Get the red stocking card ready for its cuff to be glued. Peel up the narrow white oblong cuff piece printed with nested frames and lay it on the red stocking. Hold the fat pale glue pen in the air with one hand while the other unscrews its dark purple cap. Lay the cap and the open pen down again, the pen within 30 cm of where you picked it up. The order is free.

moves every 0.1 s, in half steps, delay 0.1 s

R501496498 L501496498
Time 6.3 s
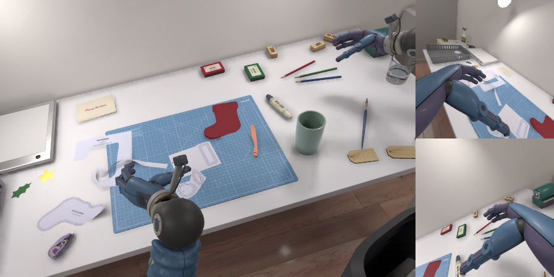C547 R589666486410542513522516596116t515473639i523611642m506611642r489611637e721715415 L452658367510553584599497490116t515527639i523389642m506389642r489389637e454721240

Re514484505
Re538456509
Re551436511
Re552428512
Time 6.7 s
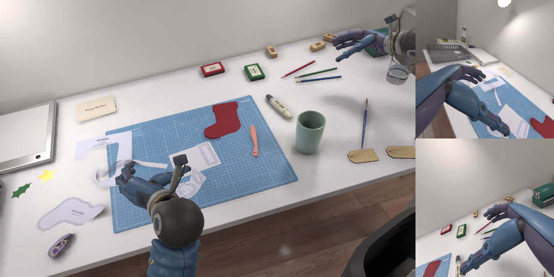C547 R589666486410542513522517596116t515473639i523611642m506611642r489611637e728707417 L452658367510553584599497490116t515527639i523389642m506389642r489389637e453721240

Re548428512 L501498498
Re544428511
Re539428510
Re535430510
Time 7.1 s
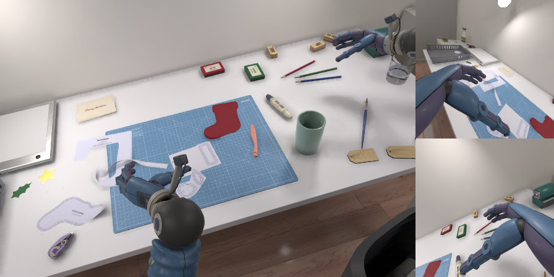C547 R589666486410542513522517596116t515473639i523611642m506611642r489612637e737691419 L452658367510553584599497490116t515527639i523389642m506389642r489389637e454721240

Re530434509
Re526438508
Re521440508
Re517444507
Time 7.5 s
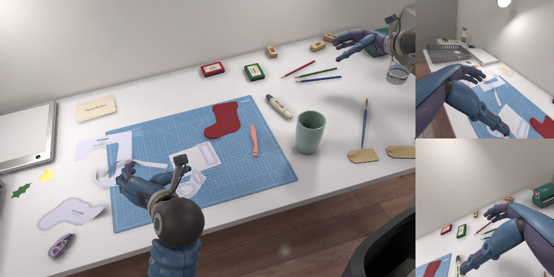C547 R589666486410542513522517596116t515473639i523611642m506611642r489612637e743677421 L452658367510553584599497490116t515527639i523389642m506389642r489389637e453721240

Re513448506
Re511454505
Re509458504
Re507460505
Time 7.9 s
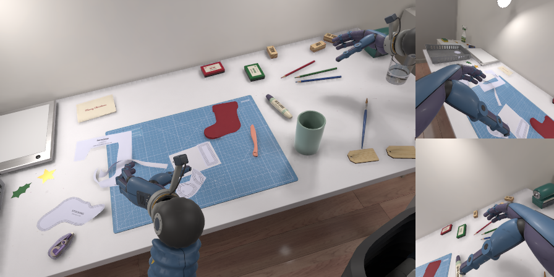C547 R589666486410542513522517596116t515473639i523611642m506611642r489612637e746666422 L452658367510553584599497490116t515527639i523389642m506389642r489389637e454721240

Re507464505
Re504466505
Re505472503
Re502472504
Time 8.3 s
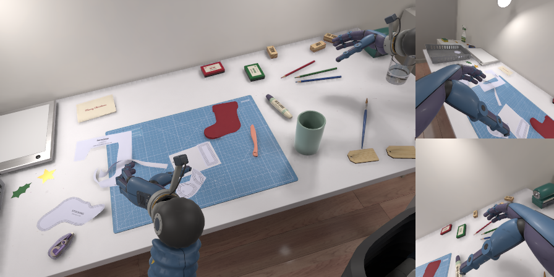C547 R589666486410542513522517596116t515473639i523611642m506611642r489612637e748659422 L452658367510553584599497490116t515527639i523389642m506389642r489389637e453721240

Re499474504
Re499474504
Re499474504
hold
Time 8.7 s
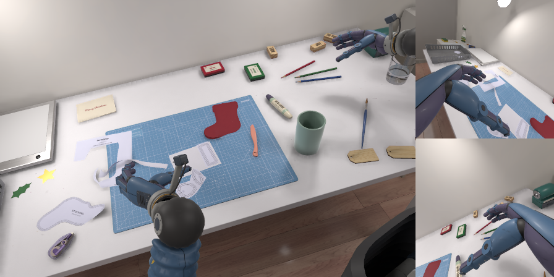C547 R589666486410542513522517596116t515473639i523611642m506611642r489612637e749653423 L452658367510553584599497490116t515527639i523389642m506389642r489389637e453721240

Re500480503
Re500478503
Re500478503
Re500482503
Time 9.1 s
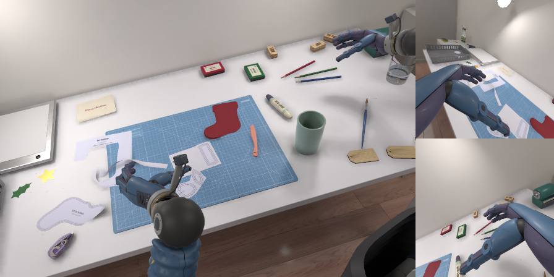C547 R589666486410542513522517596116t515473639i523611642m506611642r489612637e749648423 L452658367510553584599497490116t515527639i523389642m506389642r489389637e453721240

Re500482503
Re498482503
Re498484503
Re498482503
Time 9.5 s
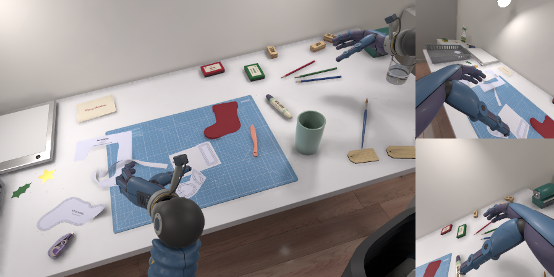C547 R589666486410542513522517596116t515473639i523611642m506611642r489612637e749644423 L452658367510553584599497490116t515527639i523389642m506389642r489389637e454721240

hold
Re500482503
hold
Re498480503
